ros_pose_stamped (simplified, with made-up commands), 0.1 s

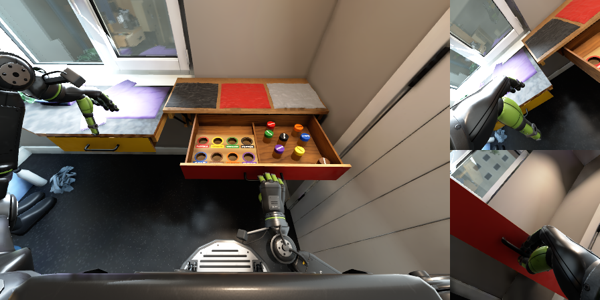R 372 -134 39, 82 0 -57, 57 -1 82, 1, tips 16 37 124, 22 54 125, 4 52 125, -13 55 123, -27 56 109. L 480 383 239, 0 0 -100, -100 0 0, 96, tips 15 12 123, 21 -106 124, 4 -106 125, -13 -107 122, -28 -104 102. Base. Head 0 50. Camera 97 1 543, 64 0 -77, 0 -100 0
right_pose: {position: {x: 0.3720, y: -0.1338, z: 0.0389}, orientation: {x: 0.628, y: 0.624, z: 0.329, w: 0.328}}
right_gripper: {position: 0.0013}
right_thumb: {thumb_x: 0.0156, thumb_y: 0.0367, thumb_z: 0.1237}
right_index: {index_x: 0.0216, index_y: 0.0539, index_z: 0.1252}
right_middle: {middle_x: 0.0036, middle_y: 0.0522, middle_z: 0.1253}
right_ring: {ring_x: -0.0127, ring_y: 0.0554, ring_z: 0.1225}
right_little: {little_x: -0.0271, little_y: 0.0556, little_z: 0.1090}
left_pose: {position: {x: 0.4796, y: 0.3828, z: 0.2391}, orientation: {x: 0.707, y: -0.707, z: 0.000, w: 0.001}}
left_gripper: {position: 0.0960}
left_thumb: {thumb_x: 0.0150, thumb_y: 0.0120, thumb_z: 0.1231}
left_index: {index_x: 0.0211, index_y: -0.1056, index_z: 0.1242}
left_middle: {middle_x: 0.0040, middle_y: -0.1062, middle_z: 0.1253}
left_ring: {ring_x: -0.0126, ring_y: -0.1069, ring_z: 0.1215}
left_little: {little_x: -0.0282, little_y: -0.1044, little_z: 0.1022}
base: {forward: 0.0000, left: 0.0000, turn_left: 0.000}
head: {pan: 0.001, tilt: 0.873}

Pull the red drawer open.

right_pose: {position: {x: 0.3707, y: -0.1345, z: 0.0394}, orientation: {x: 0.629, y: 0.623, z: 0.331, w: 0.327}}
right_gripper: {position: 0.0374}
right_thumb: {thumb_x: 0.0146, thumb_y: 0.0157, thumb_z: 0.1237}
right_index: {index_x: 0.0216, index_y: 0.0739, index_z: 0.1252}
right_middle: {middle_x: 0.0036, middle_y: 0.0792, middle_z: 0.1263}
right_ring: {ring_x: -0.0117, ring_y: 0.0794, ring_z: 0.1225}
right_little: {little_x: -0.0281, little_y: 0.0746, little_z: 0.1090}
left_pose: {position: {x: 0.4790, y: 0.3829, z: 0.2395}, orientation: {x: 0.707, y: -0.707, z: 0.000, w: 0.001}}
head: {pan: 0.004, tilt: 0.872}
